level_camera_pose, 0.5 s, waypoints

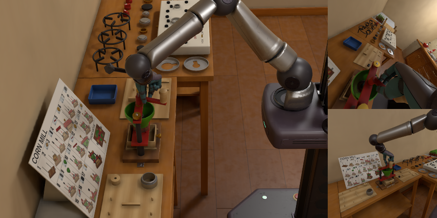R -116 1056 1372, -2 100 0, 21 0 98, 8, tips 16 34 125, 21 58 127, 3 56 126, -10 40 66, -22 39 60. Base. Camera 1279, -3 63 78, 100 5 0
R471764593498600500521500598008t500500500i500500500m500500500r500500500l500500500 B500500500

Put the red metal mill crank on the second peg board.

R470749597500600500463500593000t498523491i500489496m502488493
